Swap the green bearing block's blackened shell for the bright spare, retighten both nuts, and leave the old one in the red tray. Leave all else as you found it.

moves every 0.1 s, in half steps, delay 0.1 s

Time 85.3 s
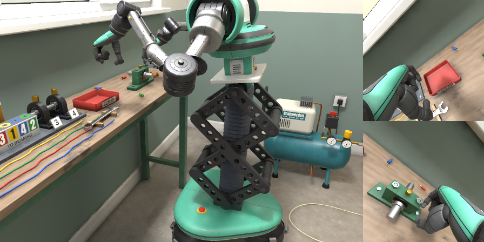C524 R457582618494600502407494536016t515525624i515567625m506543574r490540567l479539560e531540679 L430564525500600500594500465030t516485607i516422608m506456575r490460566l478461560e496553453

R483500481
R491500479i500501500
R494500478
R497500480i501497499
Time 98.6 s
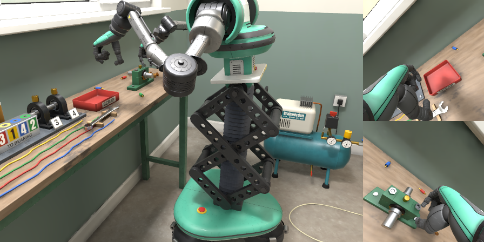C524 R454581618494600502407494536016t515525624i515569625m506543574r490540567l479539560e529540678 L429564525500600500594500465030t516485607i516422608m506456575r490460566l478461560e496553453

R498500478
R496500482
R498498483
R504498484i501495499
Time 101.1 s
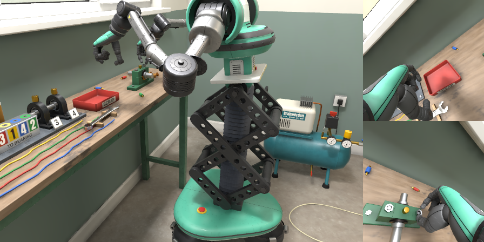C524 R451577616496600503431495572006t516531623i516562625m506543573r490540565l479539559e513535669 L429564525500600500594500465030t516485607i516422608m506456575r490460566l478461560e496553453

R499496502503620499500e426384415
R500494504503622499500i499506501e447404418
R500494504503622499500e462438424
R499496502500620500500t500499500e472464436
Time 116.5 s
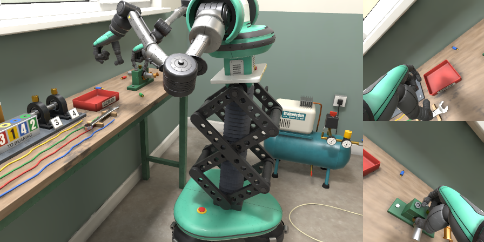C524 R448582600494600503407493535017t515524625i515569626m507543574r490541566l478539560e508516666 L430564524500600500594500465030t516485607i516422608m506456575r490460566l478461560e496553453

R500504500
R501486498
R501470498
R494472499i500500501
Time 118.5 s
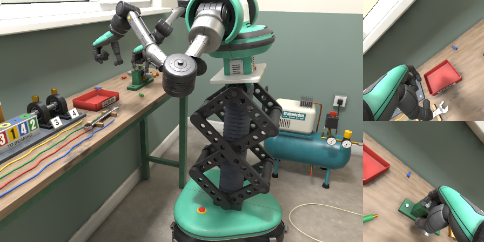C524 R451582592494600502406494535016t515524625i516567625m507543574r490541566l478539560e504516661 L429564524500600500594500465030t516485607i516422608m506456575r490460566l478461560e496553453

R505500540
R483498534i499503501
R466500520i499506502
R470500497i499506501
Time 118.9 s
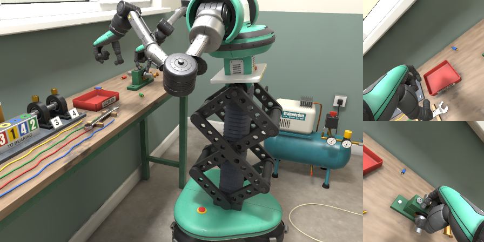C524 R450582599495600502407494535015t515524625i515564624m507543574r490541566l478539560e508516666 L429564525500600500594500465030t516485607i516422608m506456575r490460566l478461560e496553453

R484500480i499506501
R490502476i500505501
R492502477
R497502480500500500500i501499500
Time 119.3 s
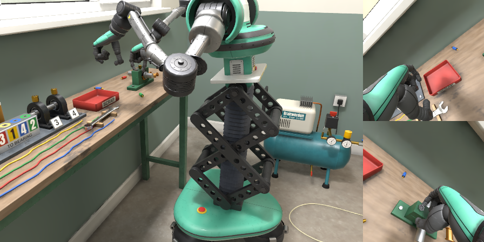C524 R446582596495600503407494536019t515524625i514573626m507543574r490541566l478539560e506516663 L429564525500600500594500465030t516485607i516422608m506456575r490460566l478461560e496553453

R505502482
R511502485i501497499
R513502489i501496499
R516502495i501494499
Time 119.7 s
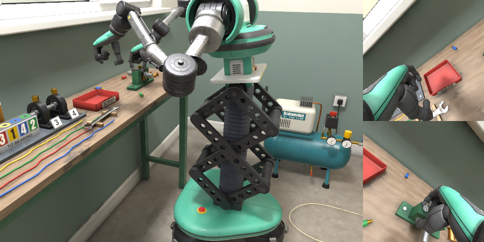C524 R447582593494600503407494536020t515524625i515574626m507543574r490541566l478539560e504516661 L429564524500600500594500465030t516485607i516422608m506456575r490460566l478461560e496553453

R521500500i500492499
R526500503i500491499
R531500510i499490499
R523500529i499492499
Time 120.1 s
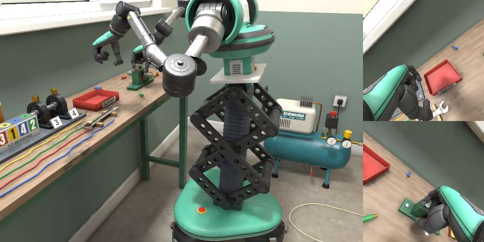C524 R450582592494600502406494535018t515524625i517570625m507543574r490541566l478539560e504516661 L429564524500600500594500465030t516485607i516422608m506456575r490460566l478461560e496553453

R506500542
R480500535i499499500
R466500520i499501500
R470500497i499502500
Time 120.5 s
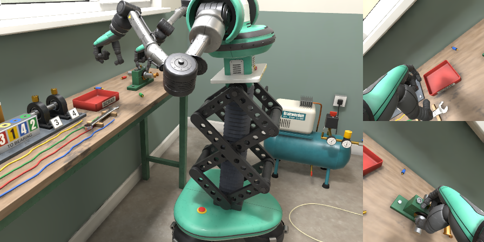C524 R449582599495600502407494536015t515524625i515564625m507543574r490541566l478539560e508516666 L429564525500600500594500465030t516485607i516422608m506456575r490460566l478461560e496553453

R484500480i499503500
R491500475i499503500
R495500476i500501500
R498500478
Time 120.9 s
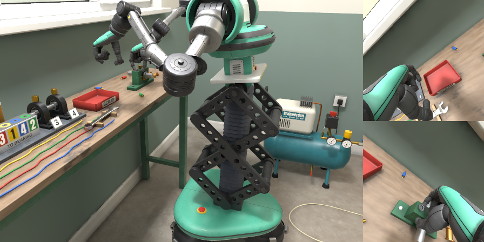C524 R446582596495600503407494536019t515524625i514572625m507543574r490541566l478539560e505516662 L429564525500600500594500465030t516485607i516422608m506456575r490460566l478461560e496553453

R504500481i501496500
R511500485
R516500488i501494499
R517502494i501492499
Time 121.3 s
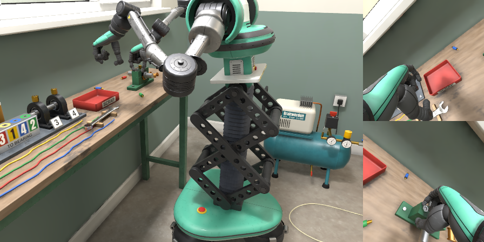C524 R447582593494600503407494536020t515524625i515574626m507543574r490541566l478539560e504516661 L429564524500600500594500465030t516485607i516422608m506456575r490460566l478461560e496552453

R521502500
R527500506i500491499
R531500510i499491498
R523500529
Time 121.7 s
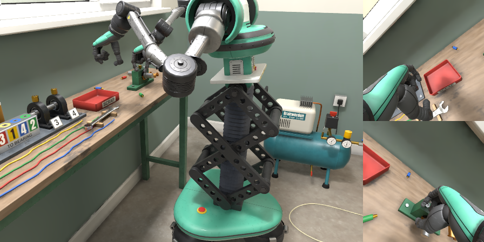C524 R451582592494600502406494535016t515524625i516566625m507543574r490541566l478539560e504516661 L429564524500600500594500465030t516485607i516422608m506456575r490460566l478461560e496553453

R506500538i499499499
R481500533i500504501
R467500518i500505501
R471500498
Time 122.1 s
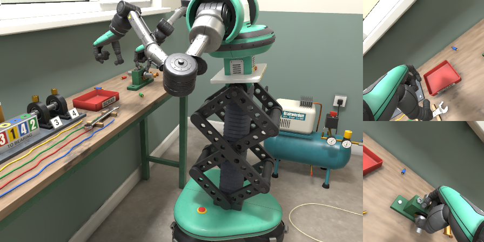C524 R450582599495600502407494536015t515524625i515566625m507543574r490541566l478539560e508516666 L429564525500600500594500465030t516485607i516422608m506456575r490460566l478461560e496553453

R483500481i499504501
R490500476
R494500478
R499500481i501498500
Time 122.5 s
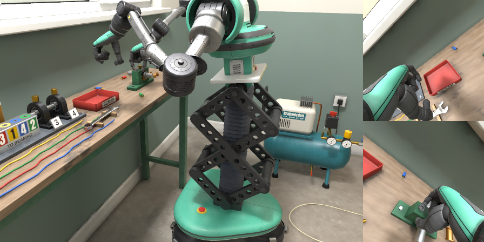C524 R446582596495600503407494536019t515524625i514572626m507543574r490541566l478539560e506516663 L429564525500600500594500465030t516485607i516422608m506456575r490460566l478461560e496553453

R504500481
R511500485i501495499
R515500490i501495499
R516500495
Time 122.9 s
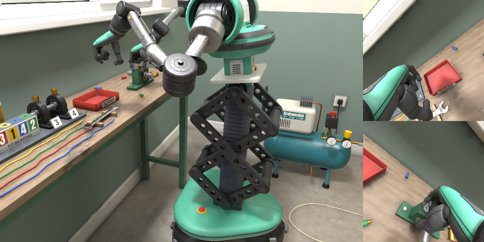C524 R447582593495600503407494536019t515524625i515574626m507543574r490541566l478539560e504516661 L429564524500600500594500465030t516485607i516422608m506456575r490460566l478461560e496553453

R519500499i500492499
R518494496i500492499
R514486492i499492499
R508480493i499495499
